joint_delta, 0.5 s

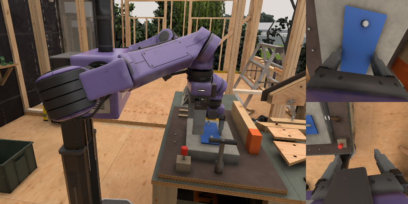R joints 161 80 39 120 -27 -127 82, 391 -354 253, 0 0 -100, 0 -100 0, 94. L joints 120 -15 40 71 -15 -67 -27, 511 -69 78, 0 0 -100, 99 -13 0, 79. Torso joints 774. Base. Camera 291 -894 504, -4 94 -34, 100 4 1

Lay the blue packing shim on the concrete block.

L504501502500503495501515 B500500500
